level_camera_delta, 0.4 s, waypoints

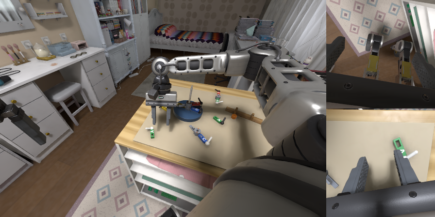R -8 358 328, -2 94 -35, -100 0 8, 43. L -308 213 114, 0 100 0, 82 0 57, 110. Base. Head -34 41. Camera 442, 0 66 75, 100 0 0

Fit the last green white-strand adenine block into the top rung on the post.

R463510491506477500500 L500500500500500500500 B500500500 E501500
